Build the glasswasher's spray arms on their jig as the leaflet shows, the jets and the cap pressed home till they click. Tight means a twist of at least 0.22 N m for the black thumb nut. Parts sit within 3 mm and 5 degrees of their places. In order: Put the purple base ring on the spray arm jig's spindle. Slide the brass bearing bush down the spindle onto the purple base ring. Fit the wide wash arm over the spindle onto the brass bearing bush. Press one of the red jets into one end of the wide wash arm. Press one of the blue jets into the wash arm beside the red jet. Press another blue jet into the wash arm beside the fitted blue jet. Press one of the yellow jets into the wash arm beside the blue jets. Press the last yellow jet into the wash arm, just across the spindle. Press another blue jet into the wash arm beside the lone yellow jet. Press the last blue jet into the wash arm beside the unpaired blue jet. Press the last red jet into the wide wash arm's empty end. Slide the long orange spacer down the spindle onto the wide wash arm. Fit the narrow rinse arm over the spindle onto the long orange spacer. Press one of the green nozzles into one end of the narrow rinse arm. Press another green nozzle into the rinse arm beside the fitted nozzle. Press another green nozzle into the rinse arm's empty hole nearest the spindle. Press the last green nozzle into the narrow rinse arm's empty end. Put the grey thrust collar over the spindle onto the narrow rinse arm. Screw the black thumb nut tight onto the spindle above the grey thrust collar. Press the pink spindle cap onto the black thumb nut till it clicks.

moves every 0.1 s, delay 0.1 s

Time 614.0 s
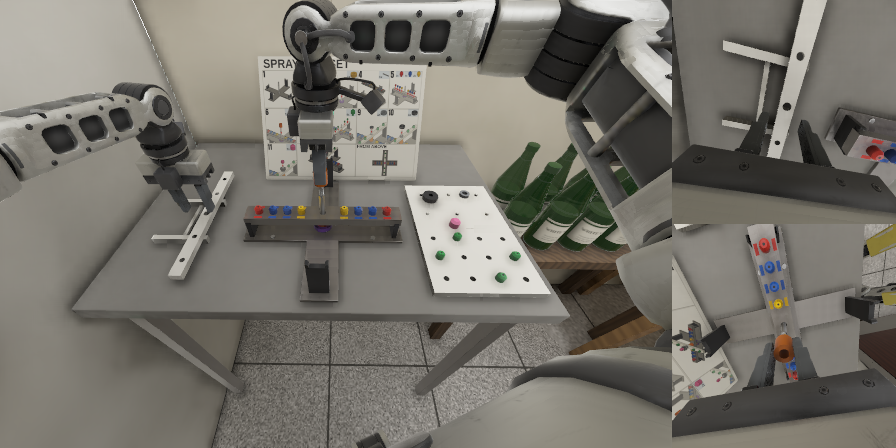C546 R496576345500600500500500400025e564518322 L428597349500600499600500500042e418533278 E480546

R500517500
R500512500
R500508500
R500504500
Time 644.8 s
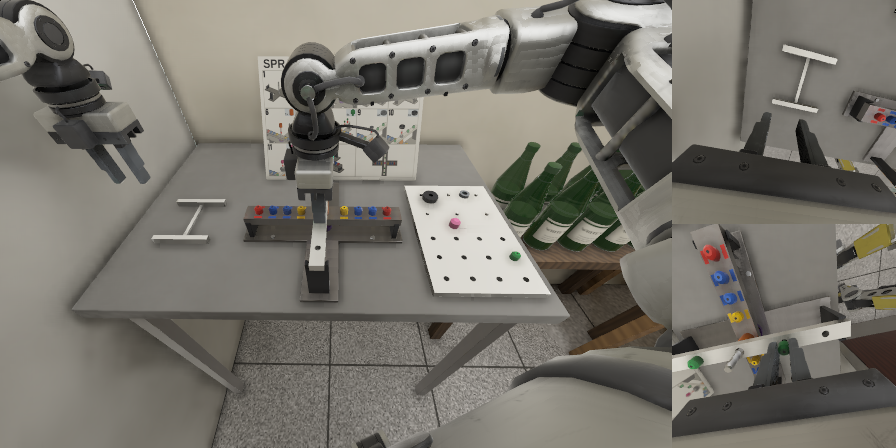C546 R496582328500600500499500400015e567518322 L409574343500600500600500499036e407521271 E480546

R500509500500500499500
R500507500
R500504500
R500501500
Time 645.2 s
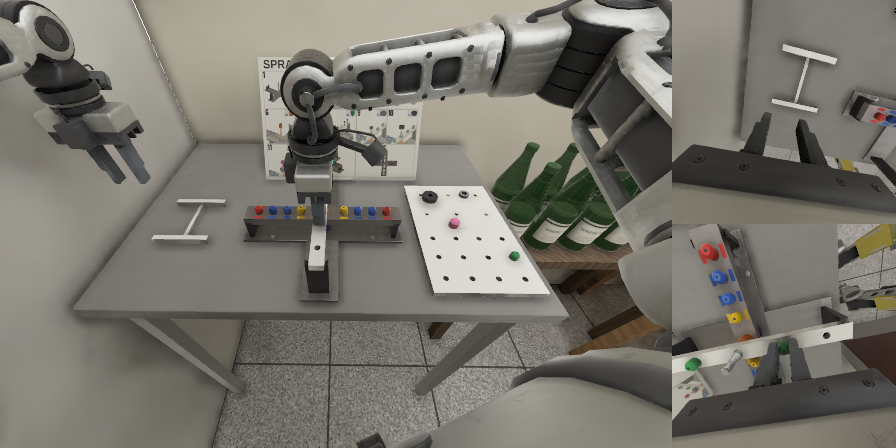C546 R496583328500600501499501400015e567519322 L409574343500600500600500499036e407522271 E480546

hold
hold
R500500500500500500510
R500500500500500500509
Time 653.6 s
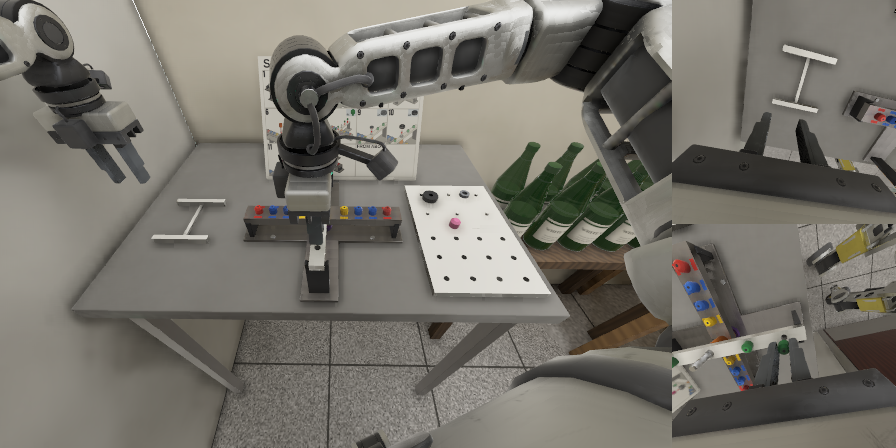C546 R495578313500600500499500400015e567514321 L409574343500600500600500499036e407521271 E480546

hold
hold
R500506500
R499511500
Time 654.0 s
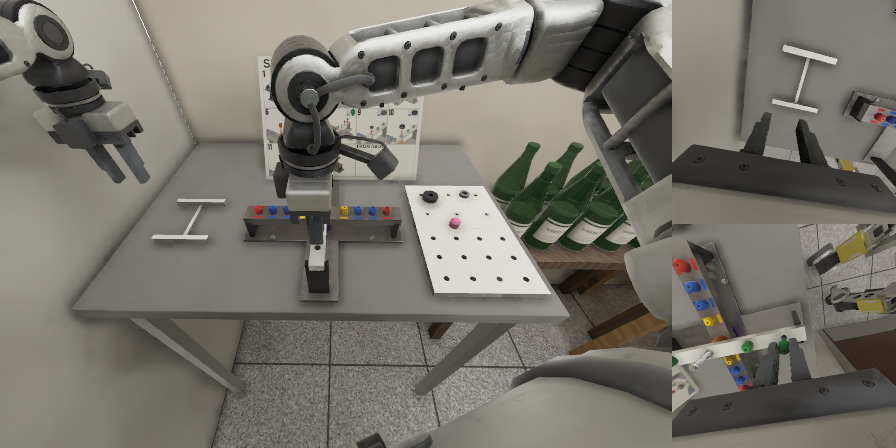C546 R496579313500600500500500400015e567515321 L409574343500600500600500499036e407521271 E480546

R499513500
R500511501
R500510500
R500509500
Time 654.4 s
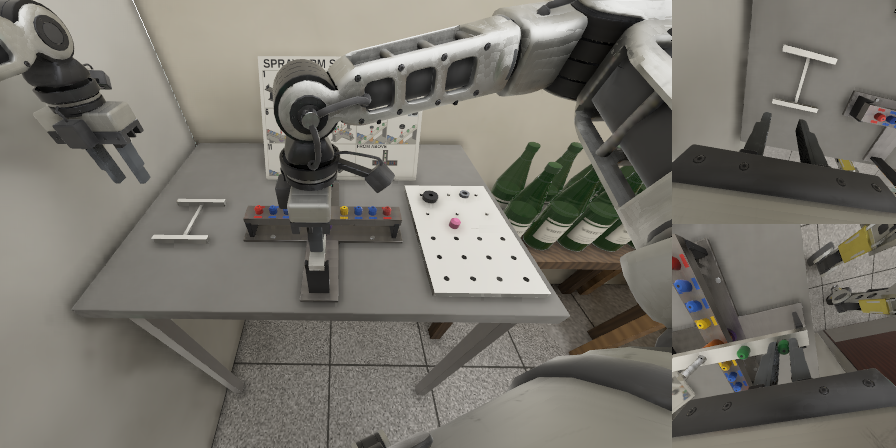C546 R495583313500600500500500400015e566517322 L409574343500600500600500499036e407521271 E480546

R500508500
hold
R500504500
R500501500
hold
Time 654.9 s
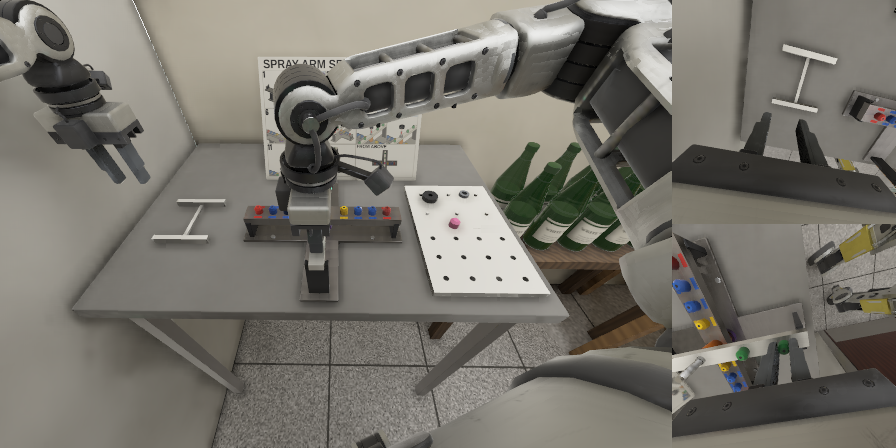C546 R495583313500600500500500400015e566517322 L409574343500600500600500499036e407521271 E480546

hold
R500501500500500500510
R500501500500500500509
hold
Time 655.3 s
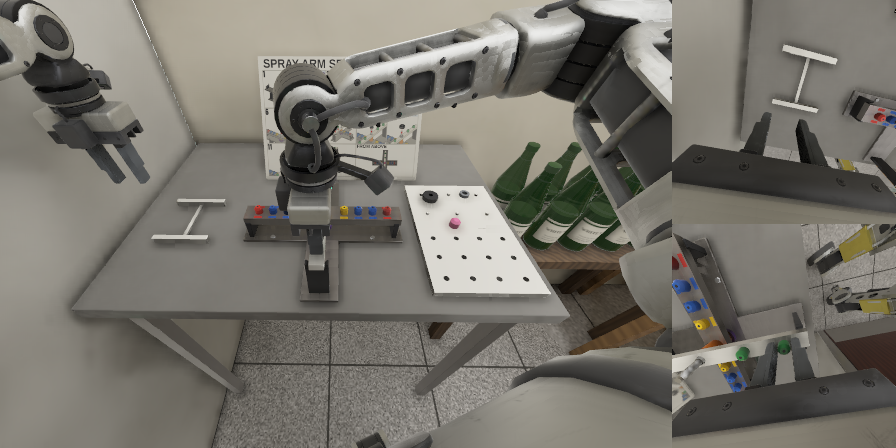C546 R495583313500600500500500400025e566517322 L409574343500600500600500499036e407521271 E480546

hold
R500499500
R500495500
R500491500
R500490500
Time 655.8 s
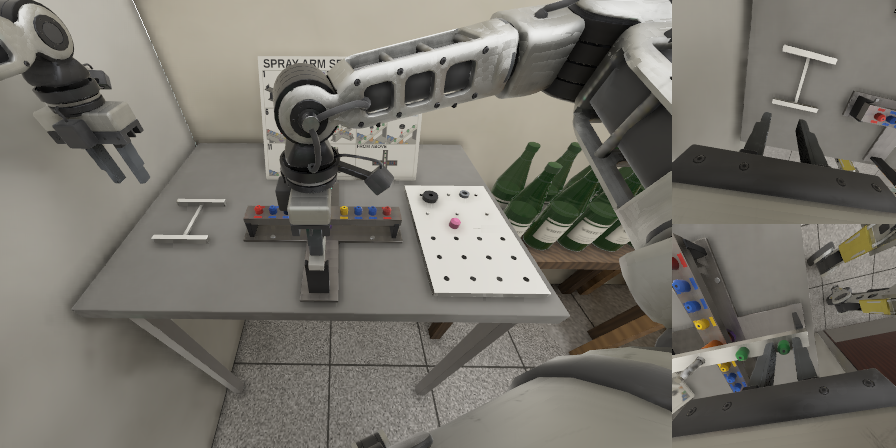C546 R495582313500600500500500400024e566516322 L409573343500600500600500499036e407521271 E480546

R500491500
R500495500499500500500
hold
hold
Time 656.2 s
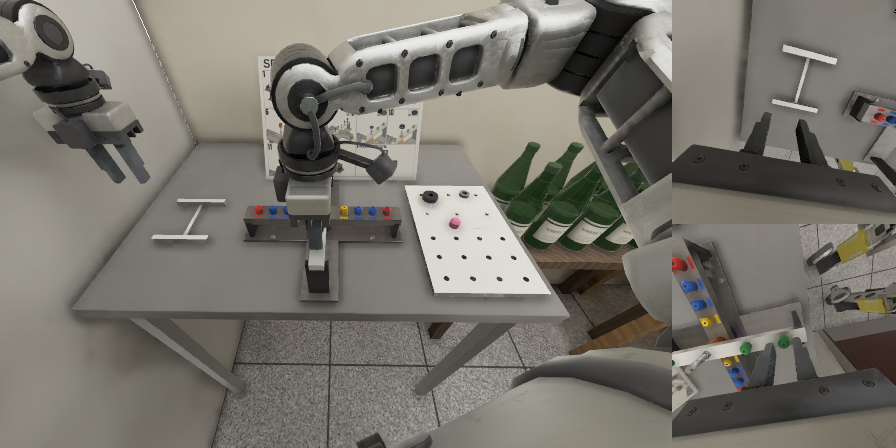C546 R495579313500600500500500400024e567515321 L409574343500600500600500499036e407521271 E480546

R500500500
R500500500500500500476
hold
hold
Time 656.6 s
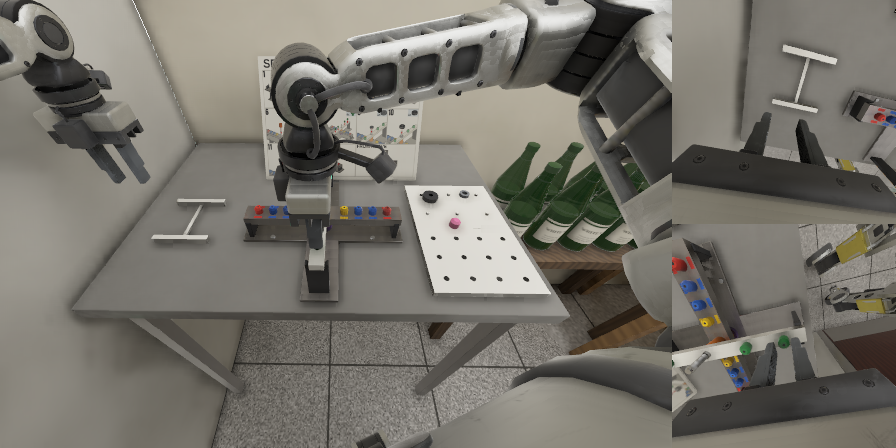C546 R495579313500600499500499400006e567516321 L409574343500600500600500499036e407521271 E480546

hold
R500501500
R500506500
R500511500
R500512500
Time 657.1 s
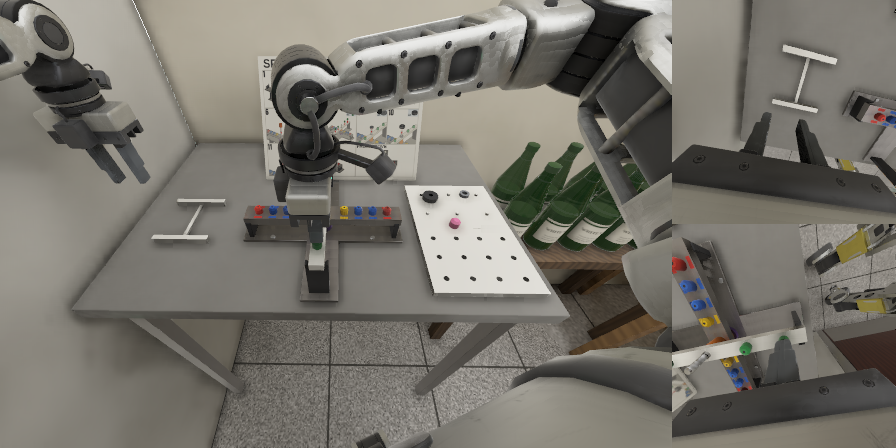C546 R495580313500600500500500400000e567516321 L409574343500600500600500499036e407521271 E480546

R501514500
R501516500
R500515500
hold
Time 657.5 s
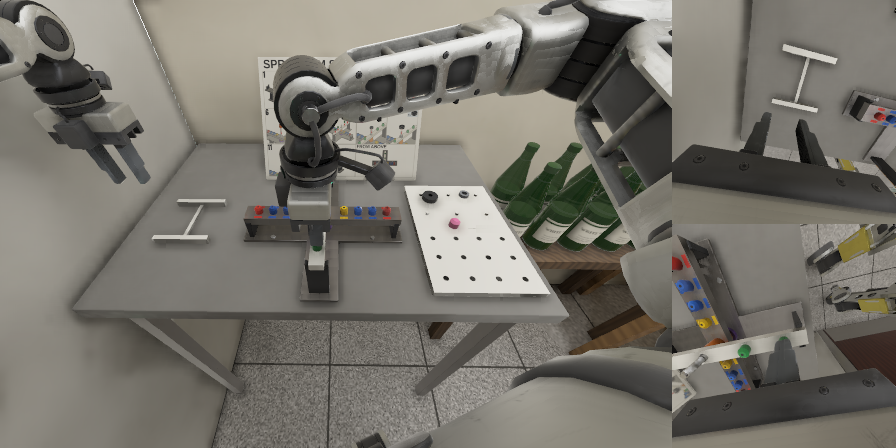C546 R495582313499600500500500400000e567517322 L409574343500600500600500499036e407522271 E480546

R500514500
R500508500
R500502500
R500501500
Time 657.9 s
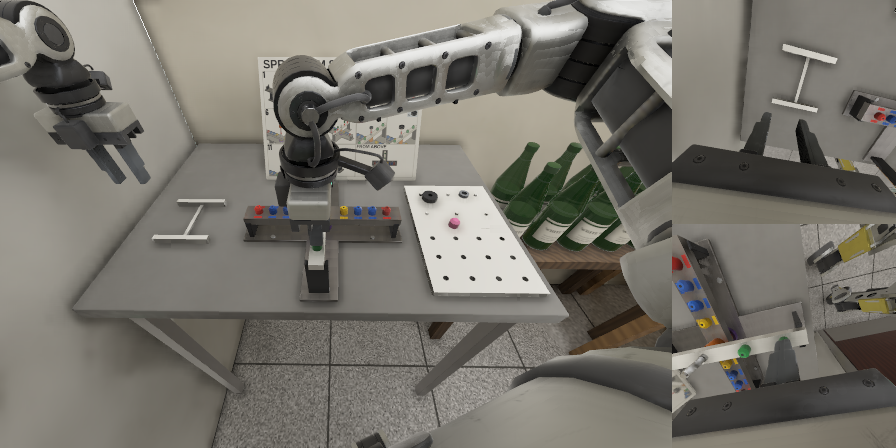C546 R495581313500600500500500400000e566517322 L409574343500600500600500499036e407522271 E480546

hold
R500501500
hold
R500499500500500500536
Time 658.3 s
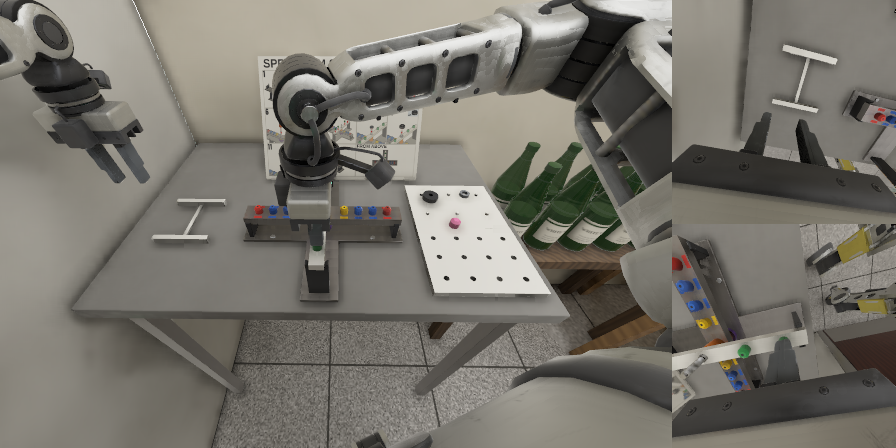C546 R495581313500600500500500400000e566517322 L409573343500600500600500499036e407521271 E480546

R502491501e502493498
R506484504e507489496
R521490514
R537501525
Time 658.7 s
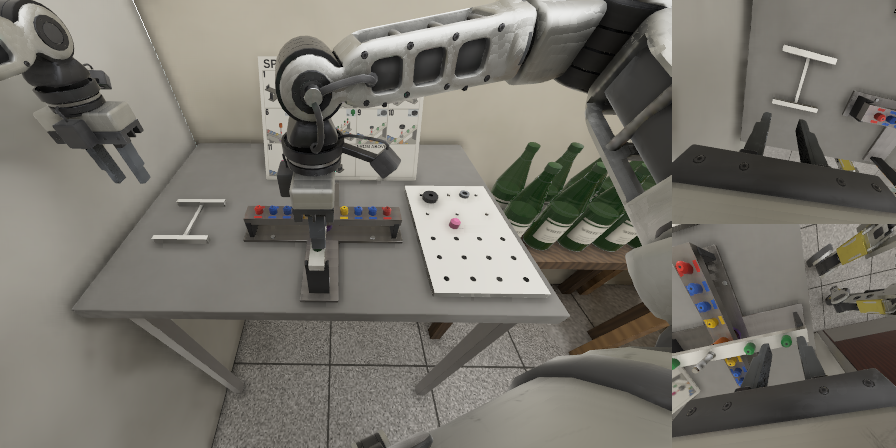C546 R497577314500600500500500400036e568515321 L409574343500600500600500499036e407521271 E480546

R547510532
R550513533
R550514534
R550514534
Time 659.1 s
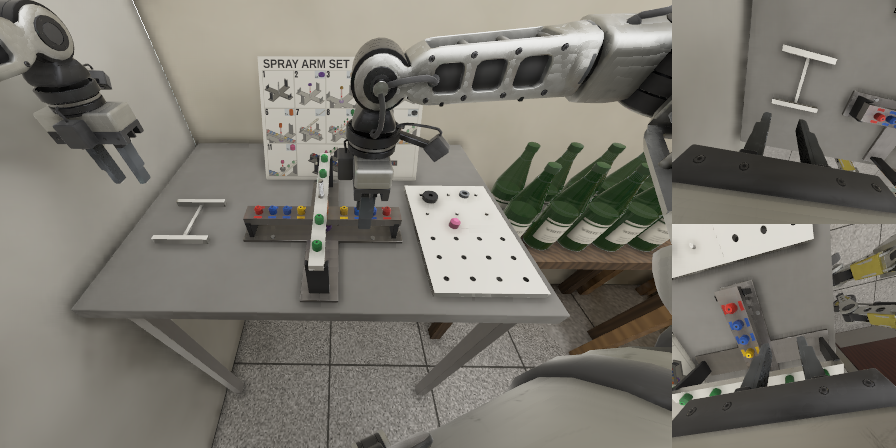C546 R520582330500600499500499400036e590521314 L409574343500600500600500499036e407521271 E480546

R550514534e532509481
R550514534
R550514534
R550514533
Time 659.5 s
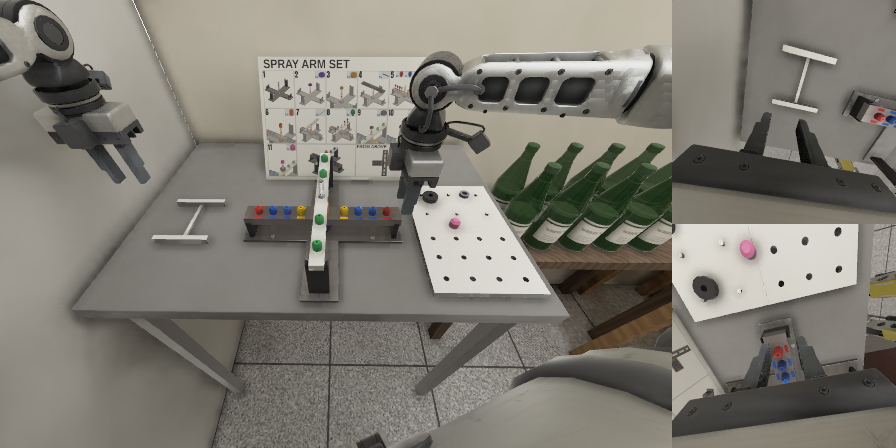C546 R542588344500600499500499400036e603526307 L409574343500600500600500499036e407521271 E480546

R550514534
R550513534
R550514534
R549514533e501503499
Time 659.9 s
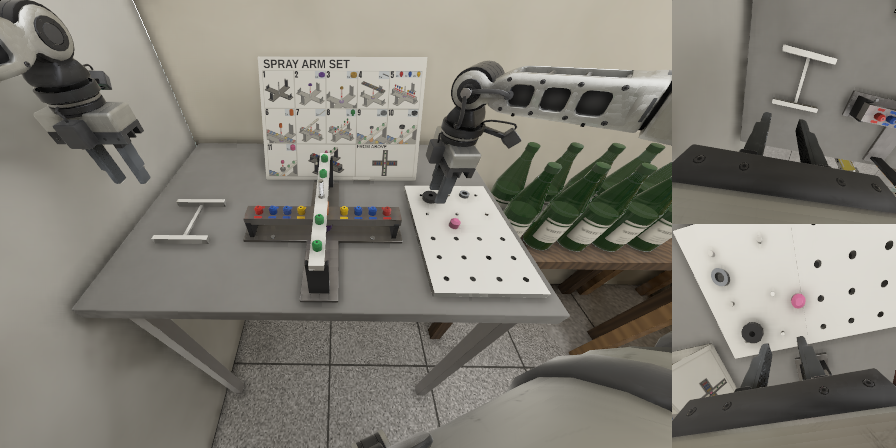C546 R561593357500600499500499400036e607529303 L409574343500600500600500499036e407521271 E480546

R547513532e497501503
R543511530
R533509523
R522506515
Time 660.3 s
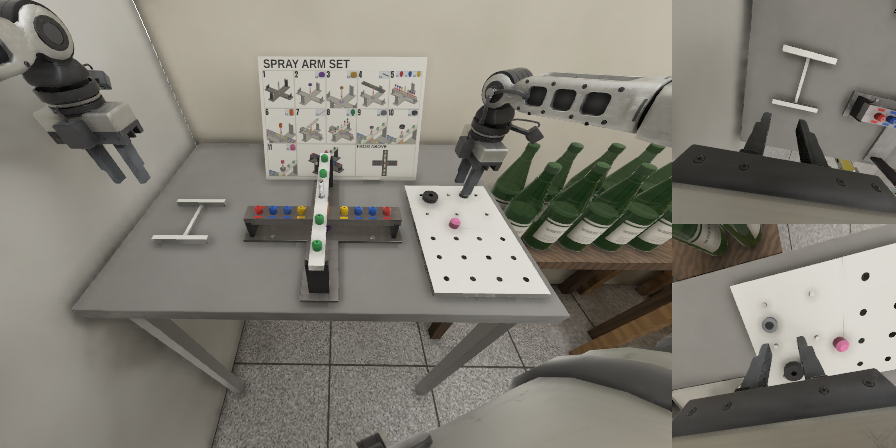C546 R582599371500600499500499400036e605530305 L409574343500600500600500499036e407521271 E480546

R510503507
hold
hold
hold
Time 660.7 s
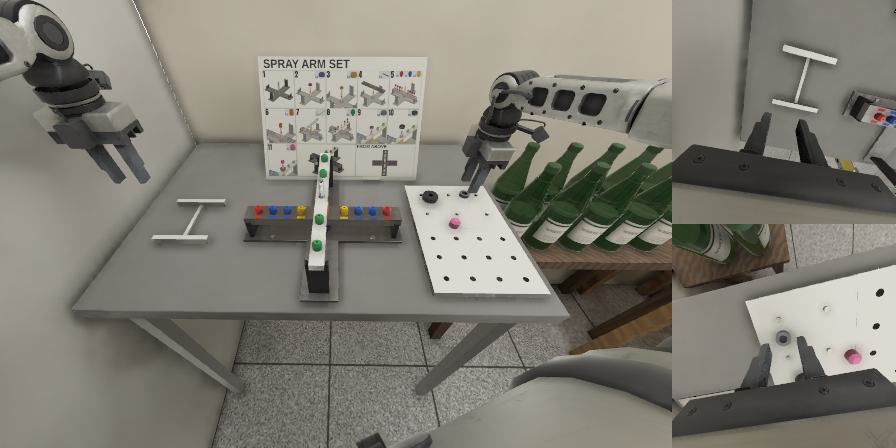C546 R584600373500600499500499400036e604531305 L409574343500600500600500499036e407521271 E480546

hold
R500507501
R500515501501500500500
R500518501
R500516500
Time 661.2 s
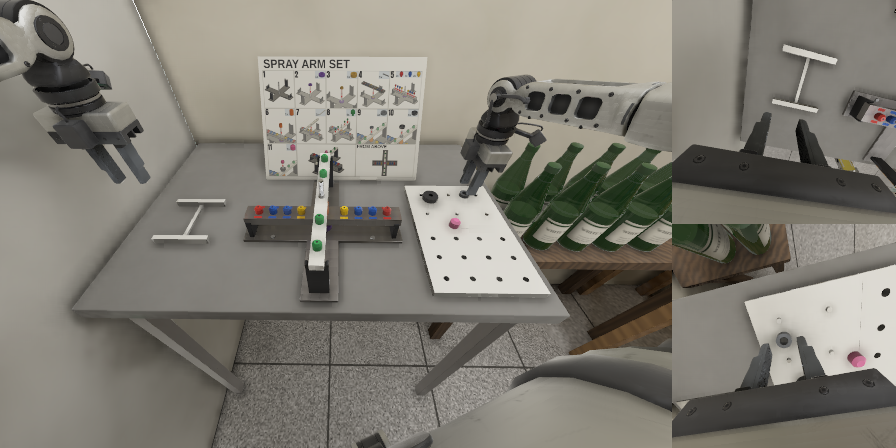C546 R584603373500600500500500400036e604532306 L409574343500600500600500499036e407521271 E480546

R500509500
R500503500
hold
hold
R500500500500500500464
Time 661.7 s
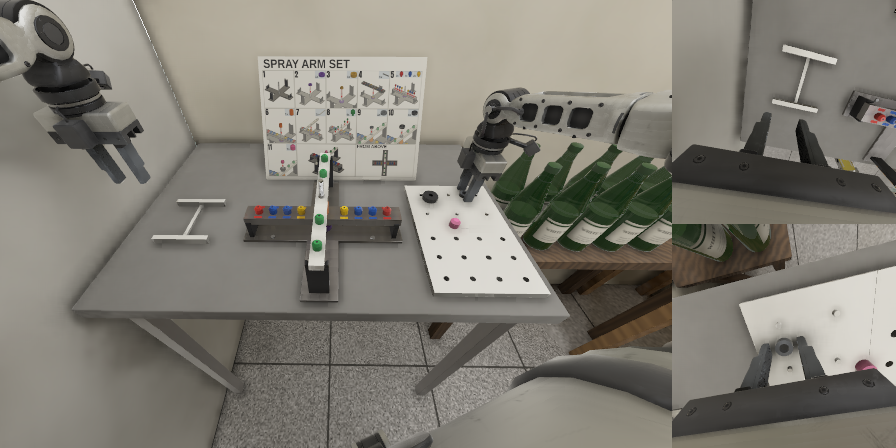C546 R584607373500600500500500400036e604533306 L409574343500600500600500499036e407521271 E480546

hold
hold
hold
R499494500
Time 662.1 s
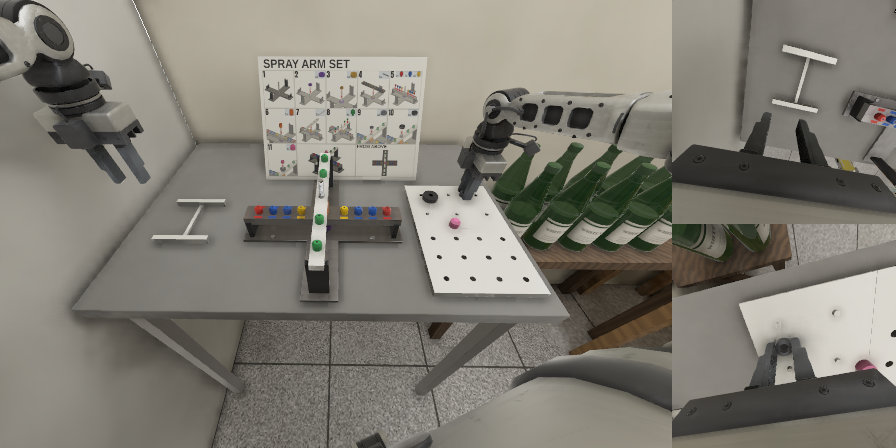C546 R584607373500600500500500400021e604533306 L409574343500600500600500499036e407521271 E480546

R497484499
R486477495
R467476489
R452476485
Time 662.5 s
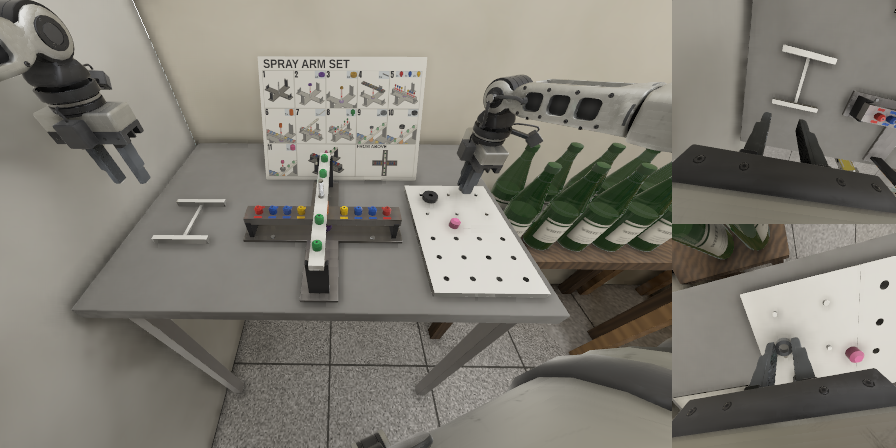C546 R580600372500600501500501400021e604532305 L409574343500600500600500499036e407521271 E480546

R445477484e492488506
R443478483
R443478482
R443477482
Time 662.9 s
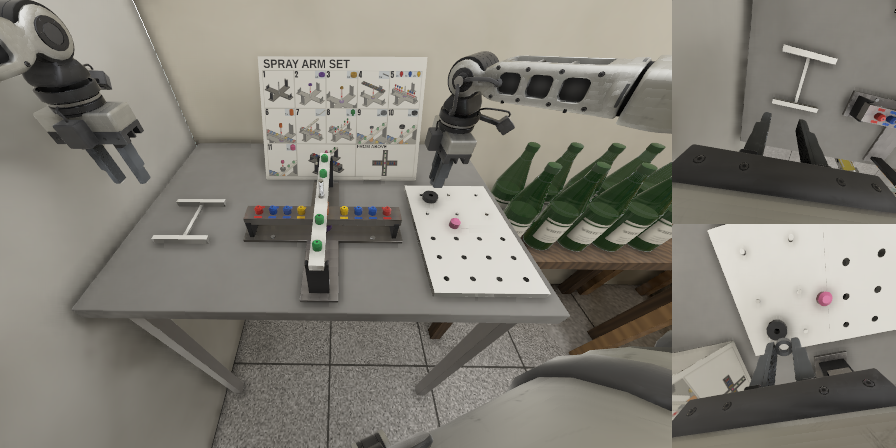C546 R557590365500600501500501400021e602527307 L409574343500600500600500499036e407521271 E480546

R443477482
R443478482e472486516
R443478482e469484515
R443477483
